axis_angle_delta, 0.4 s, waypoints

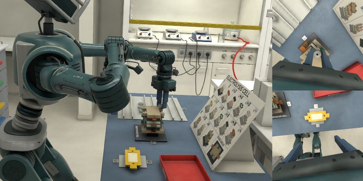R 256 -201 217, -1 0 -100, 0 -100 0, 110. L 501 57 127, -1 0 -100, 45 -89 -1, 25. Base. Camera 127 -1344 619, 17 94 -29, 98 -16 5

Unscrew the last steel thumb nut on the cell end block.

right position: 0.0 -0.1 0.0; rotation: 0.98 0.17 -0.05 0.1
left position: -0.1 -0.4 0.0; rotation: 0.00 0.00 1.00 53.4; gripper: 0.0
